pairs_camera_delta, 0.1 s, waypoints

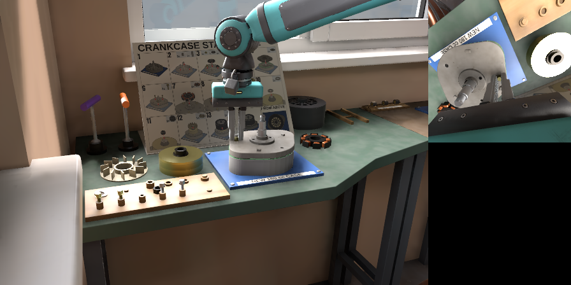R 52 -19 922, 0 93 36, -100 2 -3, 9. Base. Camera 396, -1 -93 -36

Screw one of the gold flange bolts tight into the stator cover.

position x=+0 y=-1 z=+1 rotation rx=+0.5 ry=+42.5 rz=+16.1 grip=-9 | base forward=+1 left=+0 turn_left=+0.0
